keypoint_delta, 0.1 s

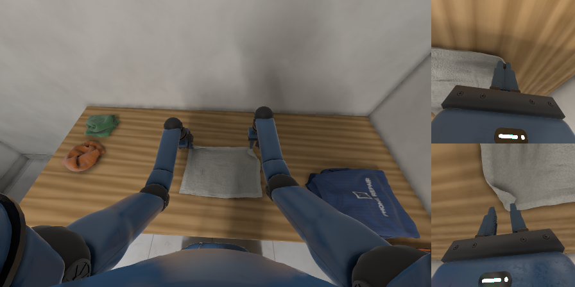R 206 748 521, 3 100 0, -100 3 2, 31. L -141 783 542, 19 96 19, 3 -20 98, 4. Base. Head 3 54. Camera 1630, 0 81 58, 100 0 0

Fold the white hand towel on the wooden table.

R495504503499501489501501505 L500500500500501495500499504 E500500
